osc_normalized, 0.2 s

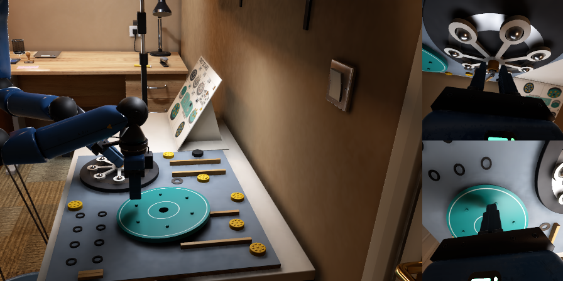R 460 -160 849, 0 0 -100, -1 100 0, 0. L 410 63 843, 64 9 -77, -14 99 0, 31. Base. Camera 474 -1076 1388, 18 90 -39, 98 -18 4

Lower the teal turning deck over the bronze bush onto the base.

[0.038, -0.084, 0.004, 0.007, -0.042, 0.000, 1.00, 0.005, -0.004, 0.070, 0.000, 0.000, -0.007, 0.35, 0.000, 0.000, 0.000]
